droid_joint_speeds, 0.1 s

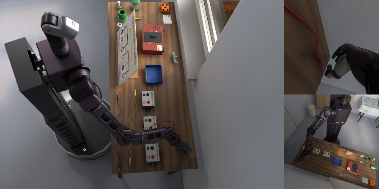R joints 18 43 -22 56 -12 -46 35, 455 -562 40, -20 -63 -75, 93 -36 5, 13, tips 14 21 90, 14 58 92, 5 37 63, -9 34 56, -18 32 50. Torso joints 726. Base. Camera 57 -622 1503, 22 31 -92, 90 -43 7

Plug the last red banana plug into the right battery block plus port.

[0.09, -0.10, -0.02, -0.33, -0.13, 0.22, 0.08, 0.84, 0.000, 0.000, 0.000, 0.000, 0.000, 0.000, 0.000, 0.000, 0.000, 0.000, 0.000, 0.000, 0.000, 0.000, 0.000, 0.000, 0.000, 0.000, 0.00]
